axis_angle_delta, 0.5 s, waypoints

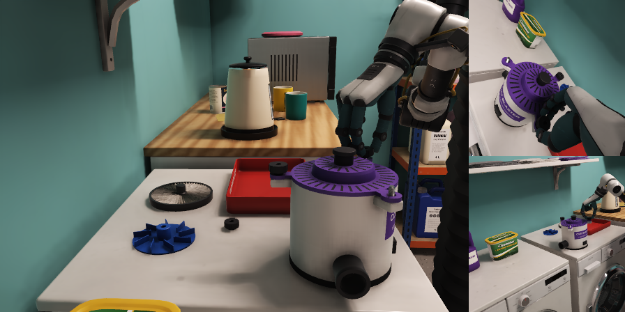R 415 -331 170, 0 0 -100, 74 -67 0, 21, tips 16 28 124, 24 64 125, 6 65 125, -10 40 61, -21 40 55. Base. Camera 1108 -275 354, -88 -38 -28, -38 92 -3

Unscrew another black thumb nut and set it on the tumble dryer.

position: -0.1 -0.1 0.1; rotation: 0.01 0.00 1.00 54.1; gripper: 0.6; thumb: -0.1 1.5 -0.4; index: -0.1 -0.4 -0.1; middle: 0.0 -0.5 -0.1; ring: 0.0 0.1 -0.4; little: 0.0 0.0 -0.3
base: 0.0 0.0 0.0
